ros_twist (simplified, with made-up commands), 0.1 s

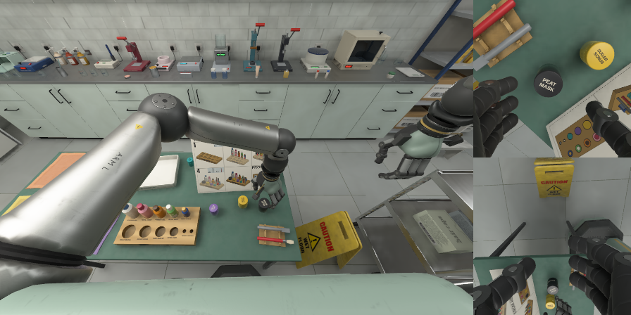R 411 -471 354, 1 0 -100, -100 -1 -1, 36, tips 0 -28 145, 23 26 146, 0 26 146, -23 26 146. L 432 -129 141, 0 0 -100, 71 71 0, 75, tips 0 47 145, 23 -45 147, 0 -45 147, -23 -46 146. Base. Camera 132 -6 745, 64 -1 -77, -2 -100 0

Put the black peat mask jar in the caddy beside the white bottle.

right_twist: {linear: {x: 0.000, y: 0.000, z: 0.000}, angular: {x: 0.00, y: 0.00, z: 0.00}}
right_gripper: {position: 0.036}
right_thumb: {thumb_x: 0.000, thumb_y: 0.000, thumb_z: 0.000}
right_index: {index_x: 0.000, index_y: 0.000, index_z: 0.000}
right_middle: {middle_x: 0.000, middle_y: 0.000, middle_z: 0.000}
right_ring: {ring_x: 0.000, ring_y: 0.000, ring_z: 0.000}
left_twist: {linear: {x: 0.004, y: -0.017, z: -0.107}, angular: {x: 0.06, y: 0.05, z: 0.02}}
left_gripper: {position: 0.075}
left_thumb: {thumb_x: 0.000, thumb_y: 0.000, thumb_z: 0.000}
left_index: {index_x: 0.000, index_y: 0.000, index_z: 0.000}
left_middle: {middle_x: 0.000, middle_y: 0.000, middle_z: 0.000}
left_ring: {ring_x: 0.000, ring_y: 0.000, ring_z: 0.000}
cmd_vel: {linear: {x: 0.000, y: 0.000}, angular: {z: 0.00}}
